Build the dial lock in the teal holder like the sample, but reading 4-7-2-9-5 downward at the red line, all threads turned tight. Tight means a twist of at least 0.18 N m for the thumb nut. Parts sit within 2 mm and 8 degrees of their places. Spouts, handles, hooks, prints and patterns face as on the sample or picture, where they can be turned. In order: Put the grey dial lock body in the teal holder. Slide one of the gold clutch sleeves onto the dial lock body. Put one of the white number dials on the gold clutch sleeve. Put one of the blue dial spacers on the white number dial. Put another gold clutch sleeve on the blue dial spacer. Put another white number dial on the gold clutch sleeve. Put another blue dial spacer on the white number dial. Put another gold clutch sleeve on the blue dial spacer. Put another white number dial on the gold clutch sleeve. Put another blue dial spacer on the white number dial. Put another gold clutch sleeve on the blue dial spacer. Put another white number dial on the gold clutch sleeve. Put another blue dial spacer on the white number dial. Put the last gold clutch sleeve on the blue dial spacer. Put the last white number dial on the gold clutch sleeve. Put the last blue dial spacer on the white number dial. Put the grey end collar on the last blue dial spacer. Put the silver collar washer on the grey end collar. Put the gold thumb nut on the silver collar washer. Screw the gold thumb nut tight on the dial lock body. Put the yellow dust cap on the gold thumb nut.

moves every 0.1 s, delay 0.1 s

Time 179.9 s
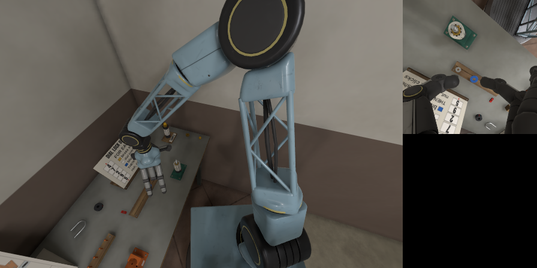C550 R442669337505600500529499404041t500467658i530623658m500531660r470623659e524519324

R468541478499461502500r500501499
R477545485500465502500
R487542492499474503500
R495535496499482502500
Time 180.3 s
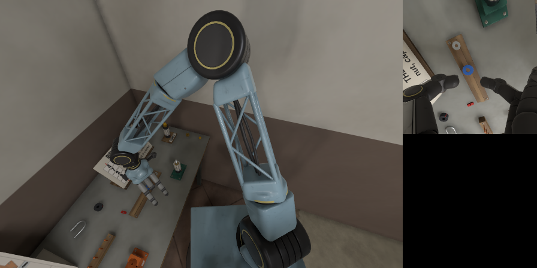C550 R430686329502600501575499434041t500467658i530625657m500531660r470624657e510533337

R500524499500490502500
R500516500500495501500
R500507500
hold
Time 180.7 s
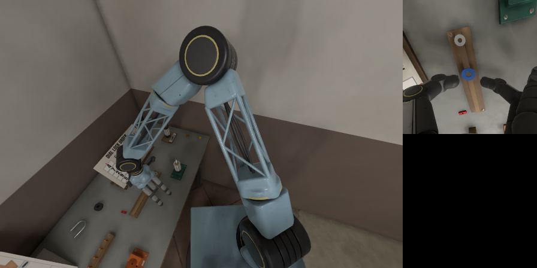C550 R429695328501600500583499444041t500467658i530625657m500531660r470624657e505540343

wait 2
R500500500
hold
R500502500500498500500t500504500m500496500
R499506501500494500500t500502500i500499501m500497499r500499500
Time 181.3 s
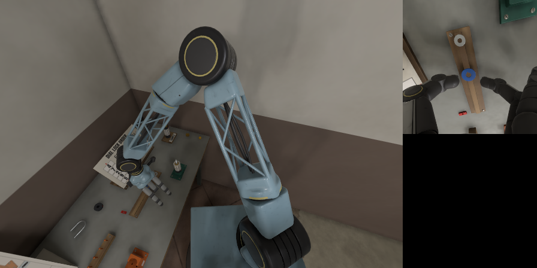C550 R429696328501600500583499444041t500467658i530625657m500531660r470624657e504540343

R499509501500493500500i500499500m500498500r500501499
R499509500m500499499r500501499
R500508499t500502499i500499501m500496499r500499502
R500506500t500499500i500503497m500499500r500500501
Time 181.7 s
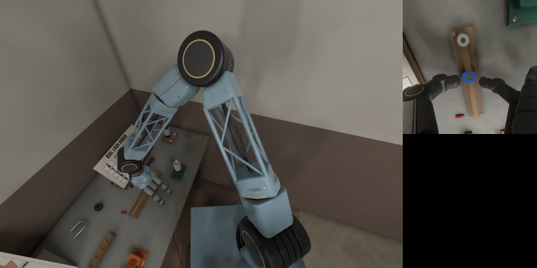C550 R429699329501600500587499450037t500469658i530621660m500528660r470625657e503543345

R501504500t500502499i500504496m500497499r500498501
Rt500501500i500504496m500501500r500501499
Ri500503497
Ri500503497m500501501r500505496
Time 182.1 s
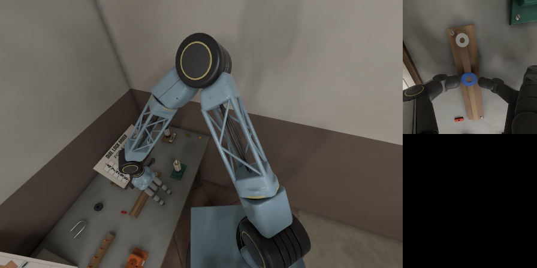C550 R429701329501600500587499450033t500470657i530620661m500526659r470621660e502544345

hold
Rt500503500i500505495m500497500r500502498
Rt500505500i500506495m500495500
Rt500505500m500495500
